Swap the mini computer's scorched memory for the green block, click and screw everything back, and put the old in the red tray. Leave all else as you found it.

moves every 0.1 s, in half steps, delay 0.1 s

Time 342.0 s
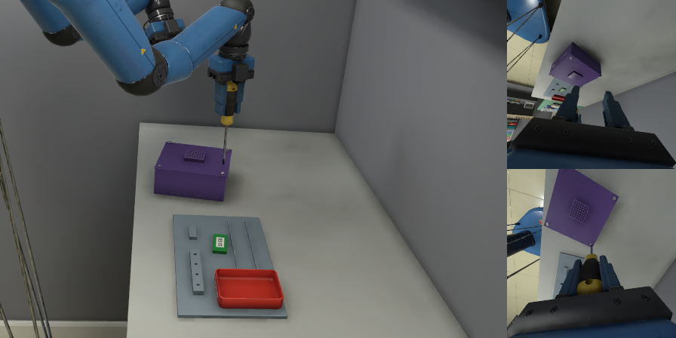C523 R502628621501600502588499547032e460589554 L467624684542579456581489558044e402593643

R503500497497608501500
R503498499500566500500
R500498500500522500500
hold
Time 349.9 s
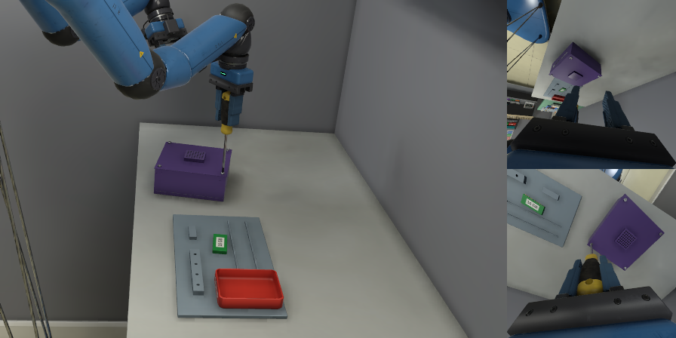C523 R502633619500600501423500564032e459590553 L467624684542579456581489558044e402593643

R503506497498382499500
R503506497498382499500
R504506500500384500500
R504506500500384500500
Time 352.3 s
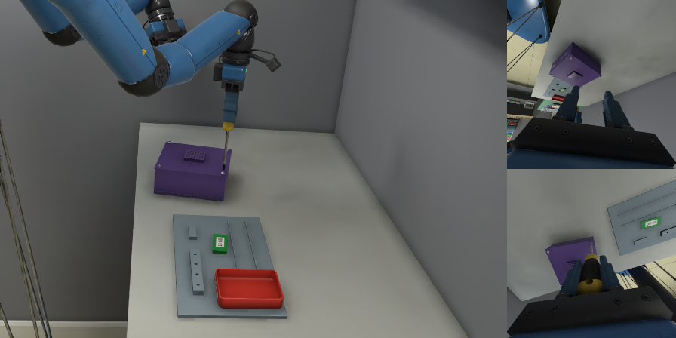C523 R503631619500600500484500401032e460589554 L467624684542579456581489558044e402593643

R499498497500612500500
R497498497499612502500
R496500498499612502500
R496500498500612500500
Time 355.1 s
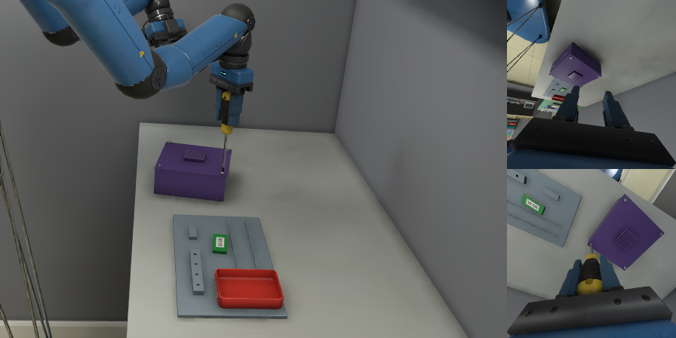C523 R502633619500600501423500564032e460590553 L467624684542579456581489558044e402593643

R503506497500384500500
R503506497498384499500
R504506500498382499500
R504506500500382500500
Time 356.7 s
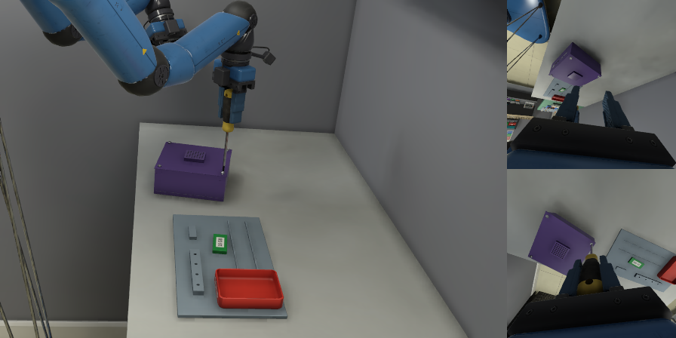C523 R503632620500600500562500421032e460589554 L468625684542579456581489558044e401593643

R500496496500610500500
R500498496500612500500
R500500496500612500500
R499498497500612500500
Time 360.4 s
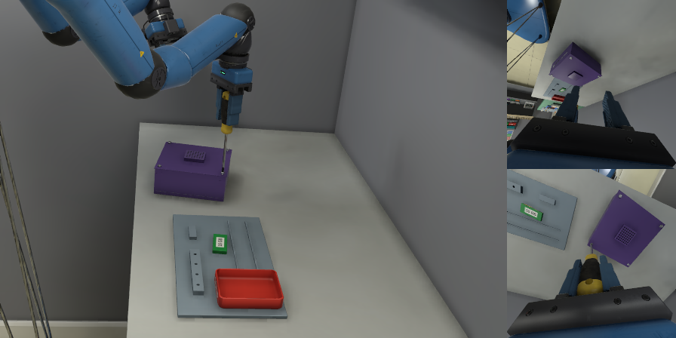C523 R502633619500600501431499572032e460590553 L467624684542579456581489558044e402593643

R503506497498384499500
R503506497498384499500
R504506500500382500500
R504506500500384500500
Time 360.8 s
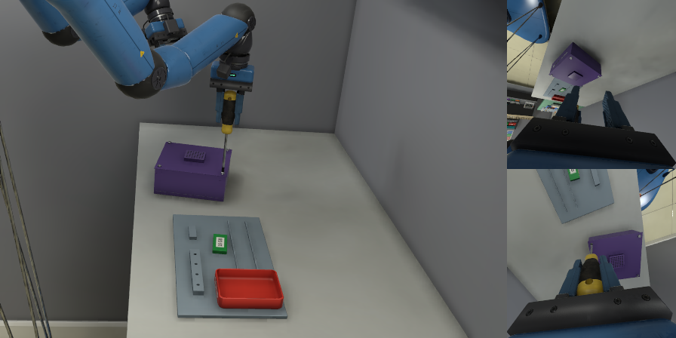C523 R502633619500600500400500492032e460590553 L467624684542579456581489558044e401593643

R504506500500384500500
R504506502500384500500
R502506501500382500500
R501506503501382498500
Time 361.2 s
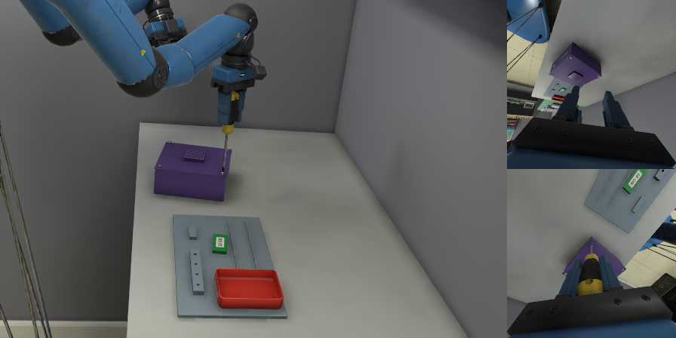C523 R503633619499600500442500419032e460589553 L467624684542579456581489558044e401593643

R501506503501384498500
R501506503500384500500
R499506502500384500500
R499506502500390500500
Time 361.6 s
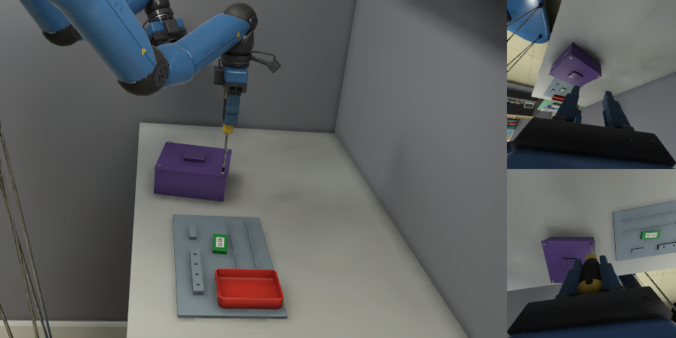C523 R503633620500600500525500403032e461589554 L467624684542579456581489558044e401593643

R500506500500430500500
hold
hold
hold
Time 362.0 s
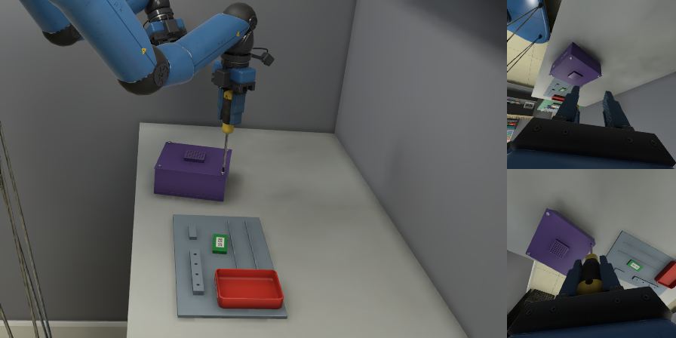C523 R503633620500600500570500429032e460588554 L467624684542579456581489558044e401593643

R500492500500502500500
R499480497500514500500
R497474497502550501500
R492478494502586501500
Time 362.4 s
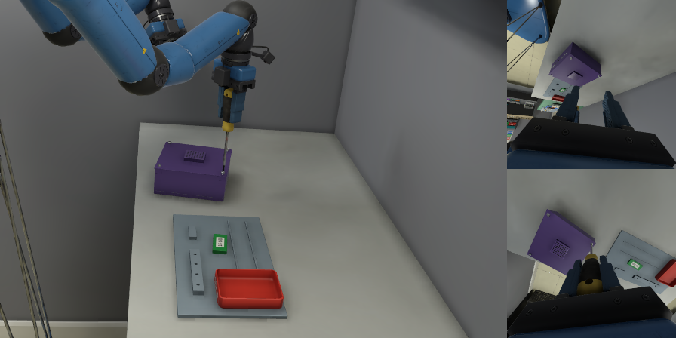C523 R503631620500600500567500426032e460588554 L467624684542579456581489558044e401593643

R481486494502602501500
R474494495503606499500
R467498495502606501500
R461500494504606502500
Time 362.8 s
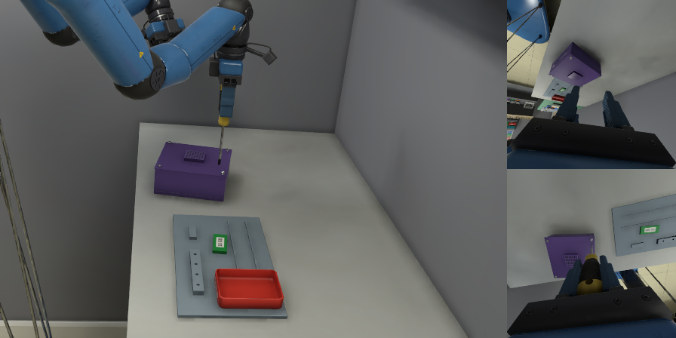C523 R499628619501600502501502400032e458591553 L467624684542579456581489558044e402593643

R456500496504606502500
R451500496503606503500
R447500497505606504500
R444500498505604504500
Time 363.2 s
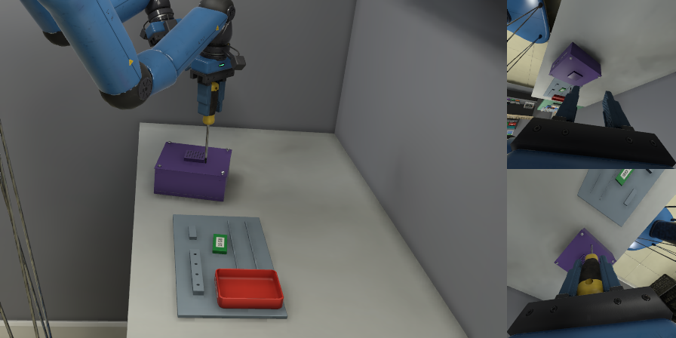C523 R490628618502600504429504430032e453595549 L467624684542579456581489558044e402593643

R444500498504606506500
R446498498504606506500
R446500498504606506500
R448500499504606506500
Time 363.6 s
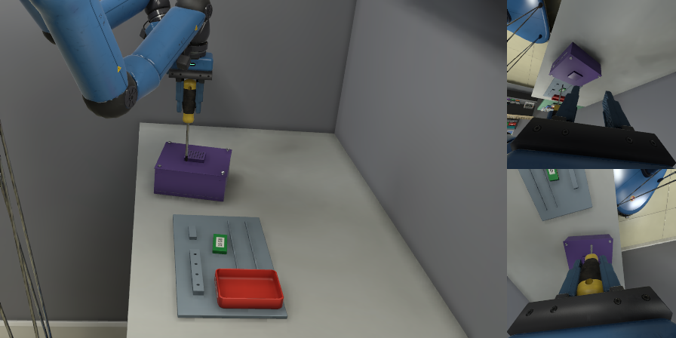C523 R478628618502600506400502502032e447599546 L467624684542579456581489558044e402593643

R452500499505606509500
R459498500505606509500
R465500500505606509500
R470500500506606507500
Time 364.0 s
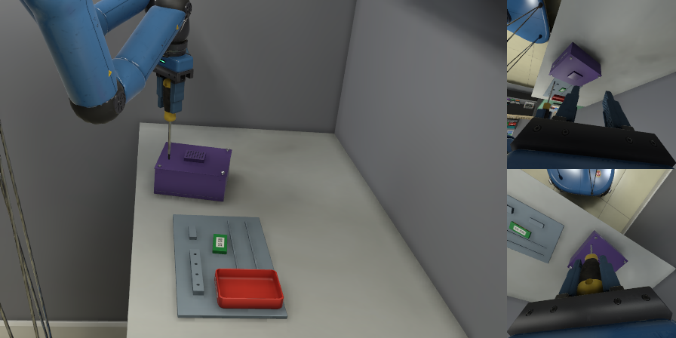C523 R467628618502600508433496574032e442601544 L467624684542579456581489558044e402593643

R478498499505606509500
R487498501505598509500
R494500499504560506500
R498500499
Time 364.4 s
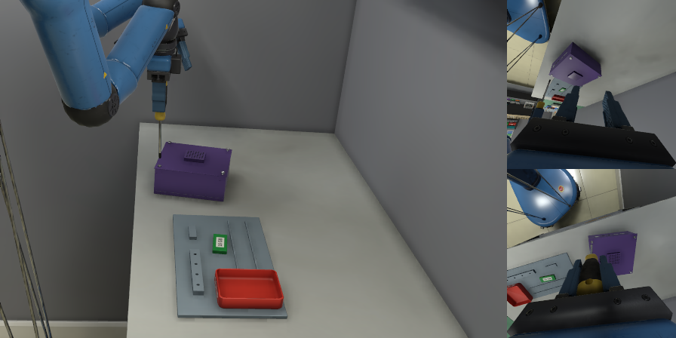C523 R462628618503600509504491599032e439602542 L467624684542579456581489558044e402593643

hold
R500498500500500500500
hold
hold
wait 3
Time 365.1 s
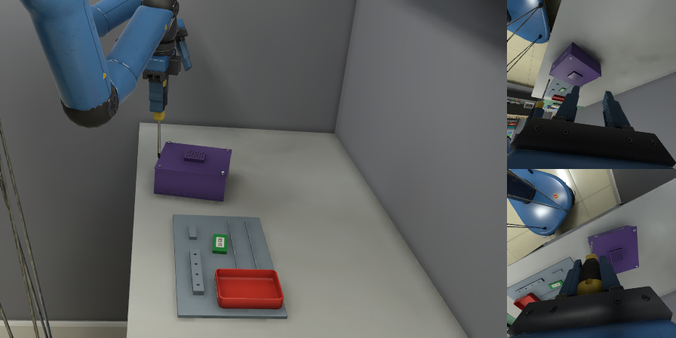C523 R462628618503599510513490599032e439602542 L467624684542579456581489558044e402593643

R502512501
R503526503501502498500
R501530503
R499524502501492498500
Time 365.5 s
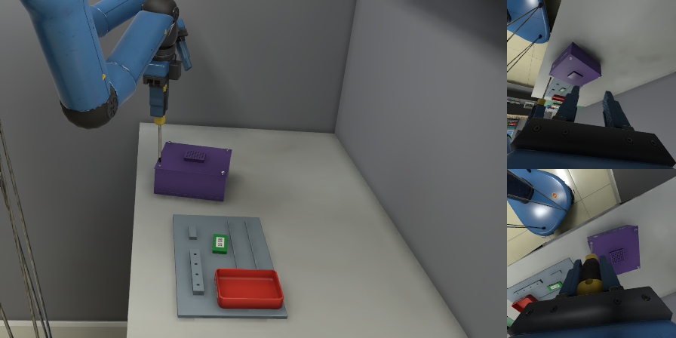C523 R463632618503599510514490598032e439603541 L467624684542579456581489558044e401593643

R500512500500450496500
R501506498498414490500
R501506498499436493500
R501506498499476497500
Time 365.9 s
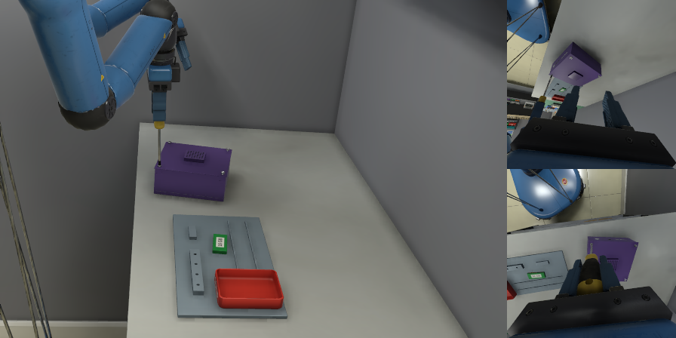C523 R462634618504599510474491596032e439603540 L467624684542579456581489558044e401593643

R502506501
hold
R500506500500492500500
R501506498500452496500
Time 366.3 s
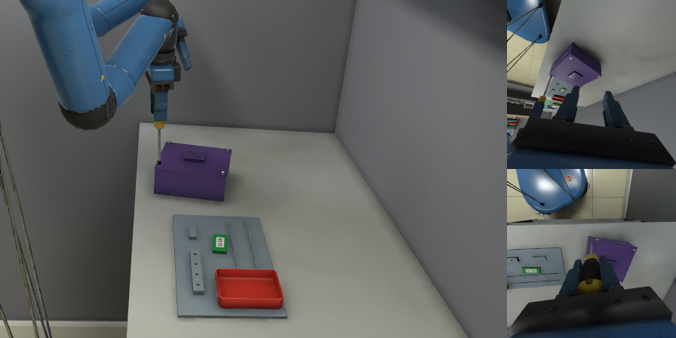C523 R462634618503599510469491595032e439603541 L467624684542579456581489558044e401593643

R502506496498410490500
R503506497496390489500
R505506498495386487500
R505506498495386487500
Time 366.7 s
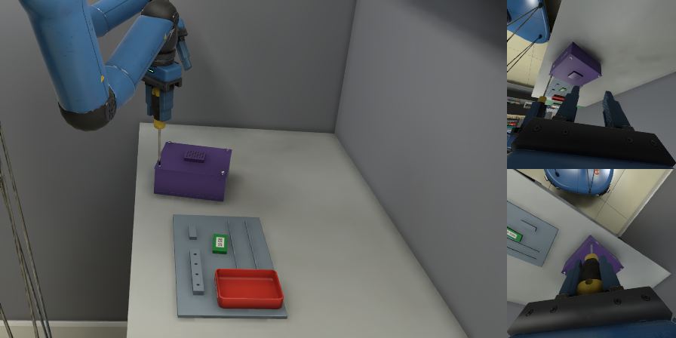C523 R463634618503599511417497555032e439603540 L467624684542579456581489558044e401593643

R505506498497386488500
R504506500497386488500
R504506500495386487500
R504506502495386487500
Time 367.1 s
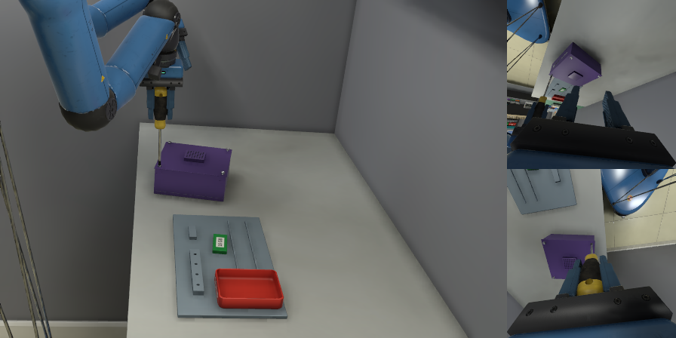C523 R463634618503599511404505473032e439603540 L467624684542579456581489558044e401593643

R504506502497388488500
R504506502497386488500
R504506502497386488500
R503506503497386486500
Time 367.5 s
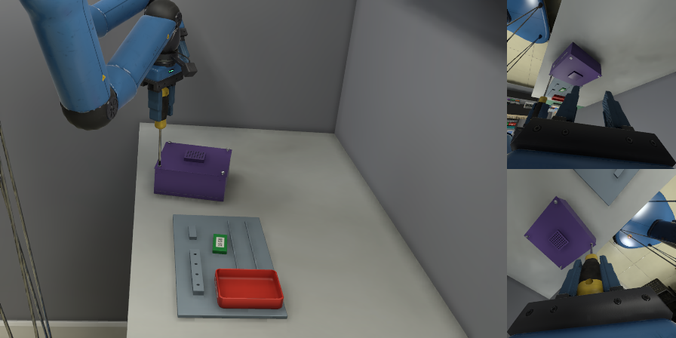C523 R464634618502599510458510410032e440603541 L467624684542579456581489558044e402593643

R503506503497386486500
R502506505497386486500
R500506504497386486500
R500506504497386486500
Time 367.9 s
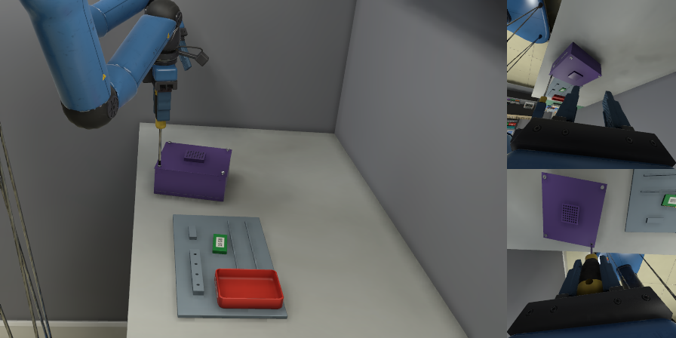C523 R464634619503599510541508409032e440602541 L467624684542579456581489558044e401593643

R501504503497394488500
R502496501499440493500
R501488498501494498500
R503486499503550503500
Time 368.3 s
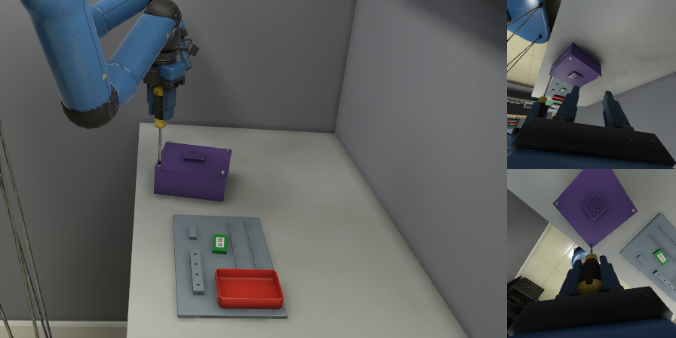C523 R464633619503599510584503446032e440602541 L467624684542579456581489558044e401593643

R501492498503592508500
R500496496504608511500
R500498496503610512500
R500498496503612512500
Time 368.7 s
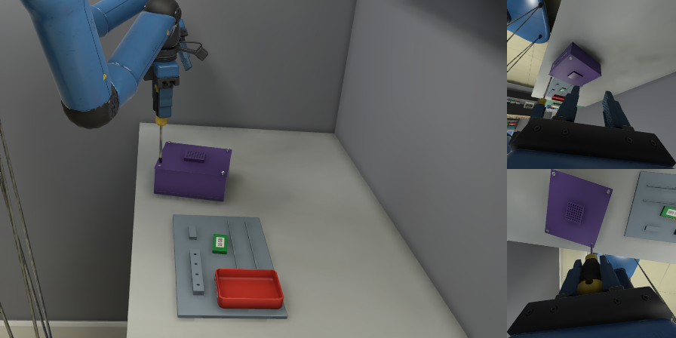C523 R464632618504599510532509406032e440602541 L467624684542579456581489558044e402593643

R501500498503612512500
R499500497504612511500
R497500497504612511500
R497500497503612512500
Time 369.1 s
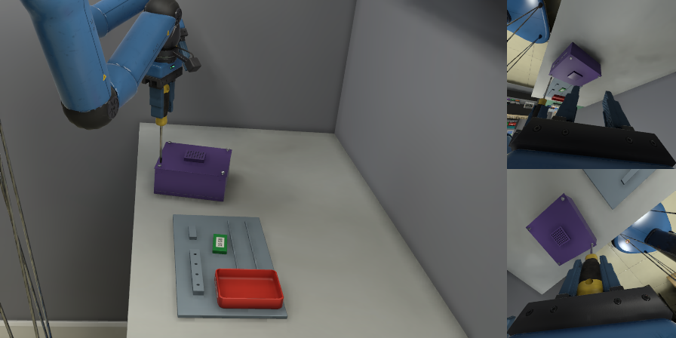C523 R464632618504599510449511414032e440603541 L467624684542579456581489558044e402593643

R497500497503612512500
R497500497503612512500
R496500498503612512500
R496500500504612511500
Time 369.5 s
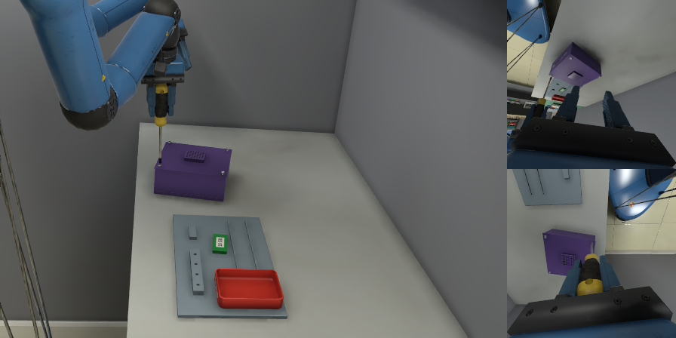C523 R464632617503599510402505482032e439603540 L467624684542579456581489558044e402593643

R496498500504612511500
R496498500503612512500
R497498501503612512500
R499500502504612511500
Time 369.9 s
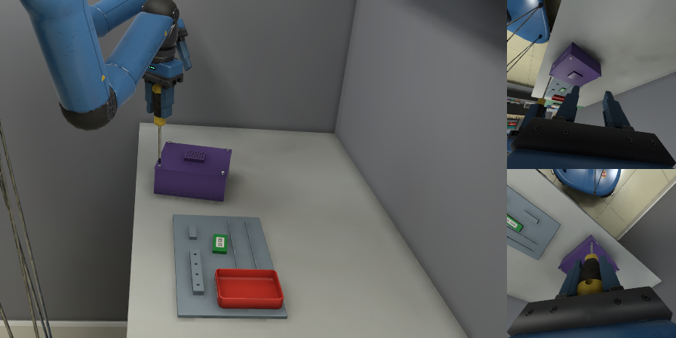C523 R463632617503599510422496562032e439603540 L467624684542579456581489558044e402593643

R499500502504612511500
R498500504503612512500
R498498504503612512500
R499498502504612511500
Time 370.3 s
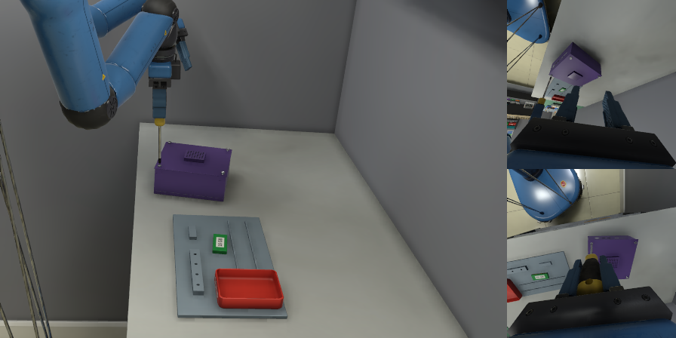C523 R463632618503599510496490599032e439603541 L467624684542579456581489558044e402593643

R501500503504604511500
R501508503504570506500
R501516503
R498512499500464496500
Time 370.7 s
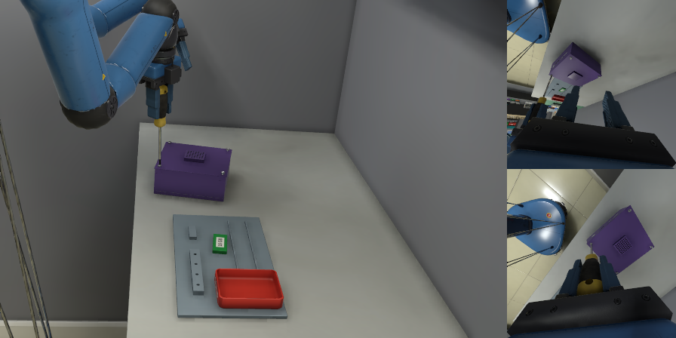C523 R463633619504599510555489583032e439603541 L467624684542579456581489558044e402593643

R499508497498410490500
R501506498496388489500
R501506498496384489500
R502506496497384488500
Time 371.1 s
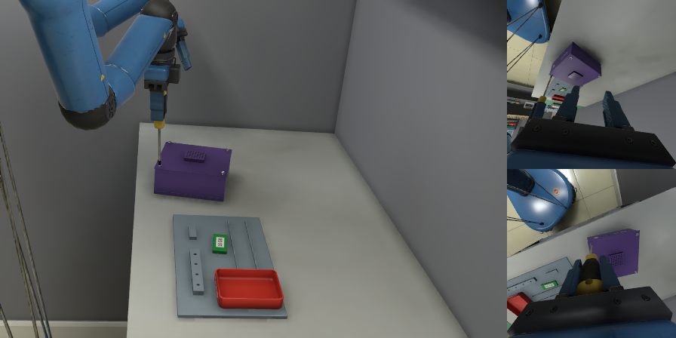C523 R462634618503599510494490599032e439603541 L467624684542579456581489558044e401593643

R502506496497384488500
R503506497497384488500
R503506497495384487500
R505506498495384487500
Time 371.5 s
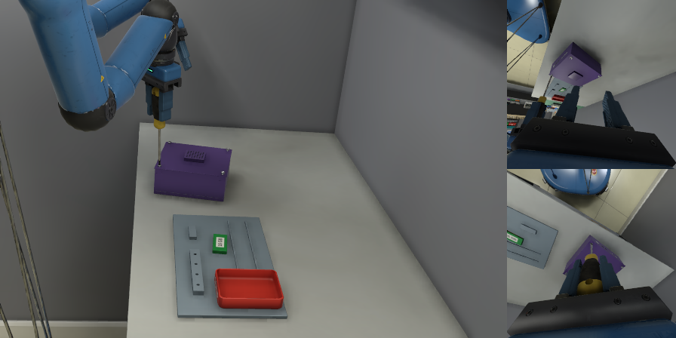C523 R463634618503599511420496559032e439603540 L467624684542579456581489558044e401593643

R504506500495384487500
R504506500495384487500
R506506501497384488500
R506506501497384488500
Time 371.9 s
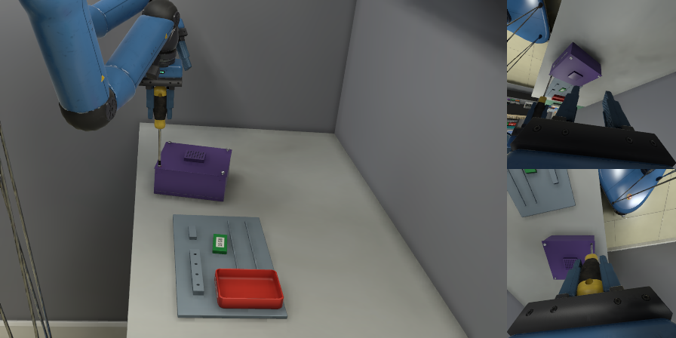C523 R463634618503599510403505477032e439603540 L467624684542579456581489558044e401593643

R504506502496384485500
R504506502496384485500
R505506504497384488500
R505506504497384488500
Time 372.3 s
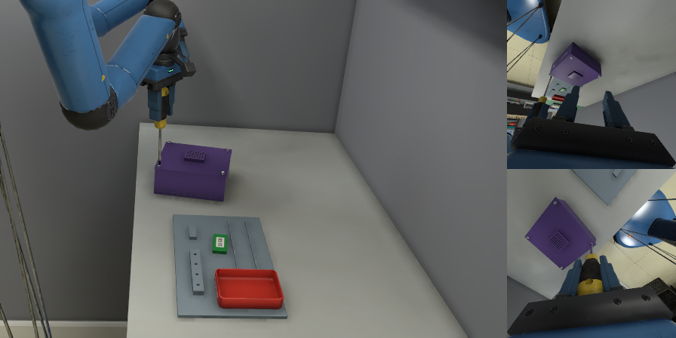C523 R464633618503599510456510411032e440603540 L467624684542579456581489558044e401593643

R503506503497384486500
R501506503497384486500
R500506504497384486500
R500506504497384486500
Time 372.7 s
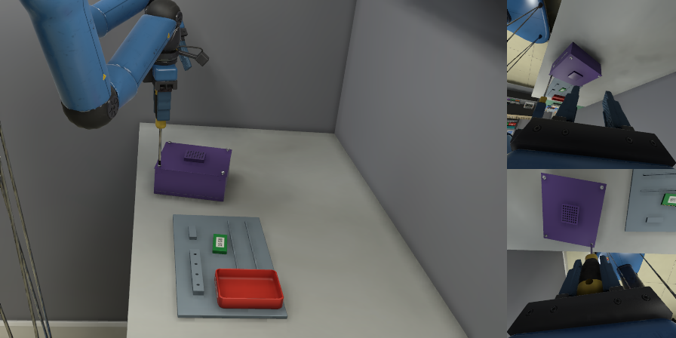C523 R464633619502599510541508409032e440603541 L467624684542579456581489558044e401593643

R498506504497392488500
R501506503500432491500
hold
hold
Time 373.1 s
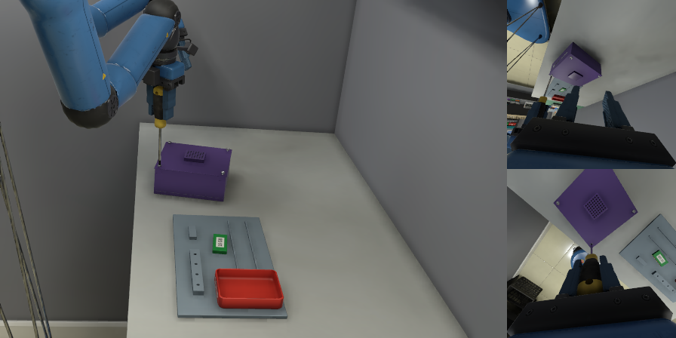C523 R464633619503599510586502450032e440602542 L467624684542579456581489558044e401593643

R502506501501498498500
hold
hold
R502496501500506500500
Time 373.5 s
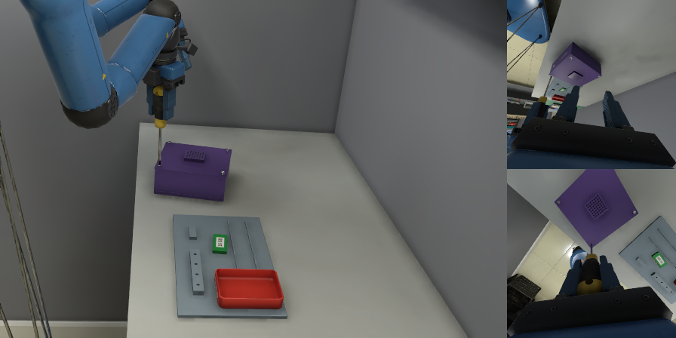C523 R464633619503599510587502450032e440602541 L467624684542579456581489558044e401593643

R503488499502518501500
R503486499502554505500
R502492496502592510500
R500496496504608511500
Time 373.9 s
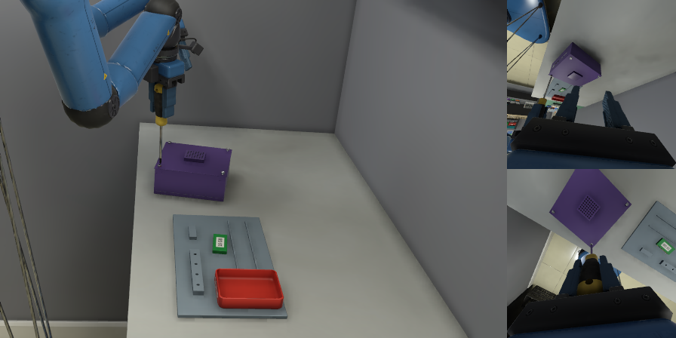C523 R464632619503599510568505427032e440602542 L467624684542579456581489558044e402593643

R500498496504612511500
R499498497504612511500
R499500497503612512500
R499500497503612512500
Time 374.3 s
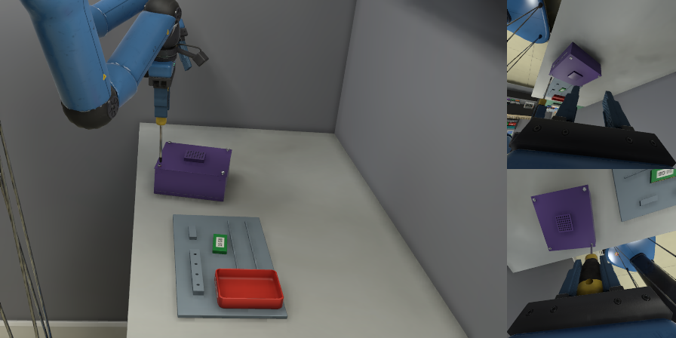C523 R464631618504599511490511401032e440603541 L467624684542579456581489558044e402593643

R500500496503612512500
R497500497503612512500
R497500497503612512500
R494500498504612511500
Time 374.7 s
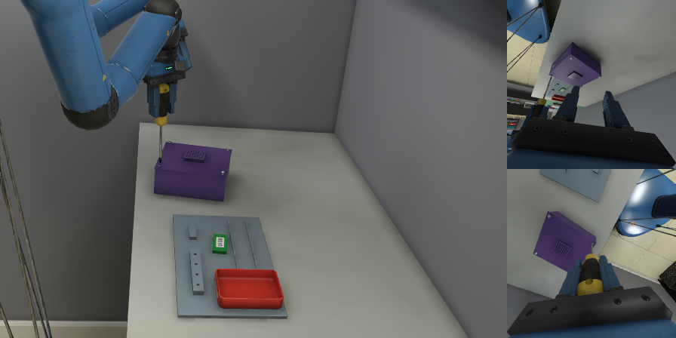C523 R464632618503599510418508443032e440603541 L467624684542579456581489558044e402593643

R496500498504612511500
R496500498503612512500
R497498501503612512500
R497498501503612512500
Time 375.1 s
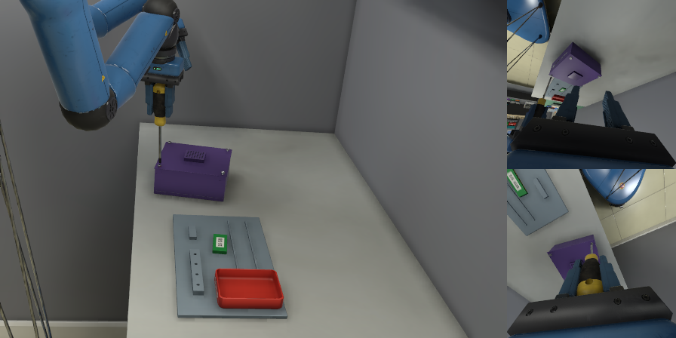C523 R463632617503599510403501524032e439603540 L467624684542579456581489558044e402593643

R497500501503612512500
R497500501504612511500
R497498503504612511500
R498498504504612511500
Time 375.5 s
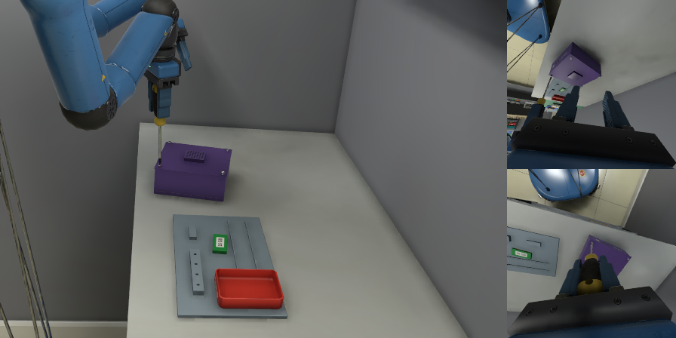C523 R463632618503599510455492589032e439603541 L467624684542579456581489558044e402593643

R498500504503612512500
R501500503503612512500
R501500503504606511500
R501508503504572506500
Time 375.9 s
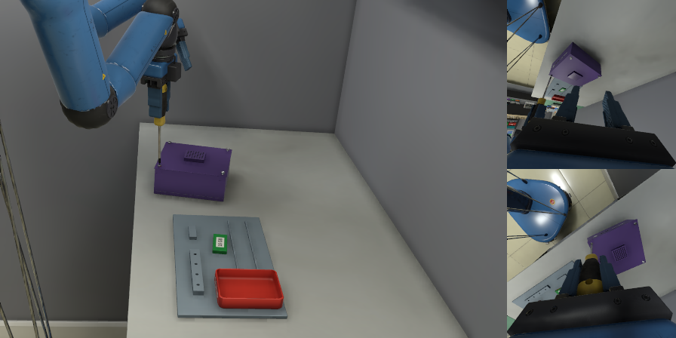C523 R463632619503599510537490592032e439603541 L467624684542579456581489558044e401593643

R499516502501524503500
R500512500500462496500
R499506497498410490500
R500506496497388488500
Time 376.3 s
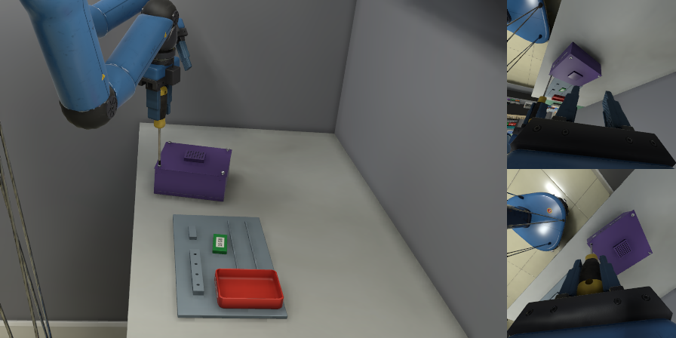C523 R462633619503599510537489592032e439603541 L467624684542579456581489558044e402593643

R502506496497384488500
R502506496496384489500
R503506497495384487500
R503506497495382487500
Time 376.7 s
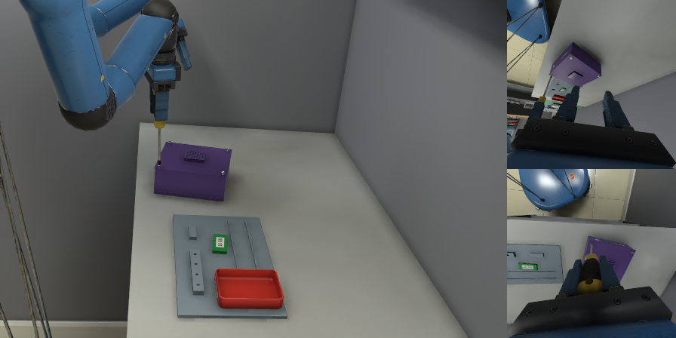C523 R463633618503599511453492588032e439603540 L467624684542579456581489558044e401593643

R503506497497384488500
R503506497497384488500
R505506498495384487500
R504506500495384487500
